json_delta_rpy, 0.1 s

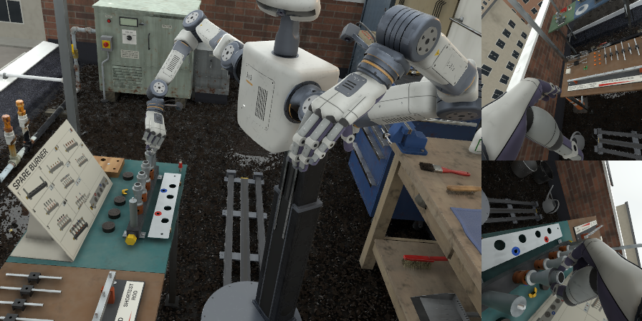R 349 -328 1023, 41 0 -91, 0 100 0, 10, tips 15 29 124, 15 64 126, 7 45 63, -10 43 56, -22 42 51. L 348 534 1495, 0 0 -100, -100 0 0, 96, tips 15 12 123, 21 -106 124, 4 -106 125, -13 -107 122, -28 -104 102. Base. Camera 799 984 1832, -47 -72 -52, -87 49 10

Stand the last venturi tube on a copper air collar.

{"right": {"position": {"x": 0.0, "y": 0.3, "z": -2.2}, "grip": 0.00}}
